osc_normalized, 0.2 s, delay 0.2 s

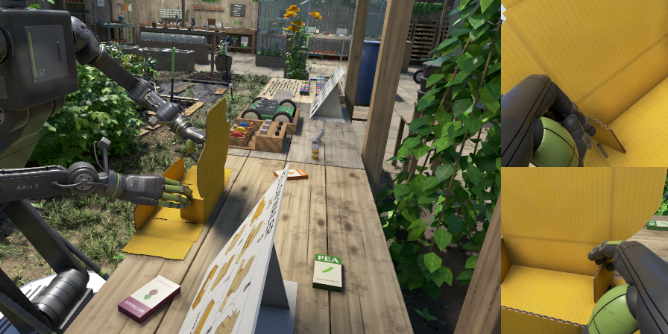R 465 -138 57, 27 67 -69, 95 -9 29, 96, tips 16 -21 119, 21 113 119, 7 115 120, -13 115 117, -28 111 98. L 523 65 71, 33 -31 -89, -85 31 -42, 0, tips 21 -44 80, 17 -48 125, 6 -44 74, -10 -40 66, -23 -39 60. Base. Camera 763 -1017 514, -8 93 -37, 99 11 5

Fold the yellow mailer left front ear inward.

[0.000, 0.000, 0.000, 0.000, 0.000, 0.000, -1.00, 0.000, 0.000, 0.000, 0.000, 0.000, 0.000, 0.000, 0.000, 0.006, 0.000, 0.000, 0.000, 0.000, 0.000, 0.000, -0.222, 0.133, 0.023, -0.026, -0.078, -0.106, 0.99, 0.000, 0.000, 0.000, 0.000, 0.000, 0.000, 0.000, 0.000, 0.000, 0.000, 0.000, 0.000, 0.000, 0.000, 0.000, 0.000, 0.000, 0.000]
